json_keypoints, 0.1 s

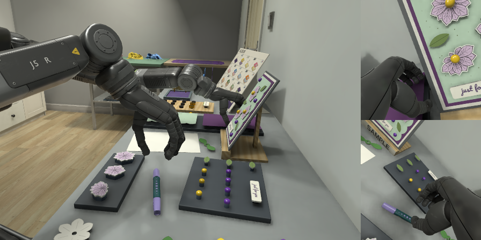R 593 -143 95, 0 1 -100, 99 16 0, 28, tips 14 25 124, 21 68 125, 4 69 125, -13 69 121, -28 71 109. L 816 201 44, 37 -17 -91, -92 -19 -34, 43, tips 15 -18 124, 21 -76 125, 4 -76 126, -12 -77 122, -27 -79 109. Base. Camera 664 -625 325, -5 95 -32, 100 6 3
{"right": {"points": [593.1, -144.2, 215.5, 568.9, -147.3, 95.5, 616.6, -139.7, 95.4], "thumb": [14.4, 25.0, 124.1], "index": [20.8, 68.1, 125.2], "middle": [3.9, 68.5, 125.4], "ring": [-12.6, 68.7, 121.4], "little": [-27.6, 70.7, 109.3]}, "left": {"points": [772.3, 221.1, 153.5, 787.1, 195.1, 33.1, 845.7, 206.9, 54.4], "thumb": [15.1, -17.5, 124.3], "index": [20.9, -76.2, 125.4], "middle": [4.3, -75.9, 125.7], "ring": [-12.4, -77.0, 121.6], "little": [-27.4, -79.0, 109.2]}, "base": [0.0, 0.0, 0.000]}

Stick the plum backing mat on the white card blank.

{"right": {"points": [593.3, -144.5, 215.4, 569.1, -147.5, 95.4, 616.8, -139.8, 95.3], "thumb": [14.0, 24.9, 124.1], "index": [20.8, 68.1, 125.1], "middle": [3.8, 69.2, 125.4], "ring": [-12.6, 68.8, 121.4], "little": [-27.7, 70.9, 109.3]}, "left": {"points": [773.0, 224.3, 151.1, 787.7, 198.0, 30.7, 846.4, 210.0, 52.0], "thumb": [15.2, -17.3, 124.3], "ring": [-12.4, -76.5, 121.6], "little": [-27.1, -78.4, 109.1]}}
